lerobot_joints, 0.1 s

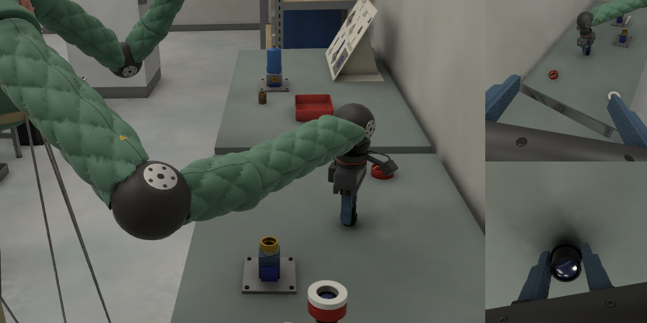R joints 42 50 -52 93 -119 89 70, 779 -388 26, 0 0 -100, -60 -80 0, 36. L joints 36 33 -8 122 -94 86 -43, 700 180 461, 30 -82 -49, -92 -11 -38, 110. Torso joints 825. Camera 300 -1414 672, 21 88 -42, 97 -25 -3
{"right_j1.pos": 42.1, "right_j2.pos": 49.8, "right_j3.pos": -52.2, "right_j4.pos": 93.3, "right_j5.pos": -119.1, "right_j6.pos": 89.0, "right_j7.pos": 70.2, "right_grip.pos": 33, "left_j1.pos": 36.2, "left_j2.pos": 33.3, "left_j3.pos": -8.3, "left_j4.pos": 122.3, "left_j5.pos": -94.2, "left_j6.pos": 85.8, "left_j7.pos": -42.9, "left_grip.pos": 100, "t1.pos": 825.1}

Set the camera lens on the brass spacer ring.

{"right_j1.pos": 42.4, "right_j2.pos": 49.9, "right_j3.pos": -52.3, "right_j4.pos": 93.5, "right_j5.pos": -118.8, "right_j6.pos": 89.3, "right_j7.pos": 69.1, "right_grip.pos": 0, "left_j1.pos": 36.1, "left_j2.pos": 33.3, "left_j3.pos": -8.3, "left_j4.pos": 122.3, "left_j5.pos": -94.3, "left_j6.pos": 85.8, "left_j7.pos": -42.9, "left_grip.pos": 100, "t1.pos": 825.3}
